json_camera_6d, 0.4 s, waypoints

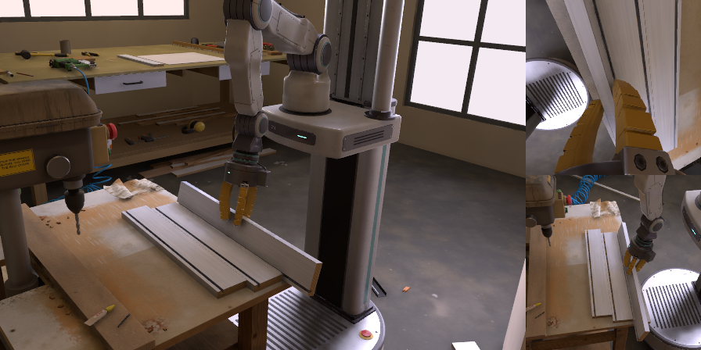R -69 114 1212, -17 98 13, -74 -4 -67, 28. Camera 599, 3 -93 -36
{"arm": {"position": [-0.069, 0.114, 1.212], "rotation": [0.651, 0.211, -0.729, -0.740, -0.037, -0.672], "gripper": 0.028}}

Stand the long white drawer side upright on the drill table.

{"arm": {"position": [-0.074, 0.112, 1.207], "rotation": [0.638, 0.259, -0.725, -0.765, 0.101, -0.637], "gripper": 0.018}}
